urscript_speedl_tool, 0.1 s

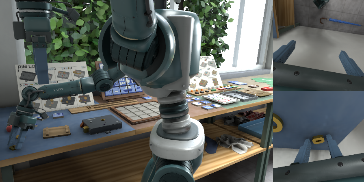R -476 435 809, -22 90 -37, 86 0 -51, 40. L -217 93 507, 1 100 0, 43 0 -90, 110. Base. Camera 452, 0 25 97, 100 -2 0

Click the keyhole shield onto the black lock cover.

speedl(in_tool([0.000, 0.000, 0.000, 0.00, 0.00, 0.00]), a=5) # right
rq_move(255) # right
speedl(in_tool([0.000, 0.000, 0.000, 0.00, 0.00, 0.00]), a=5) # left
rq_move(0) # left
set_base([0.000, 0.000, 0.00])
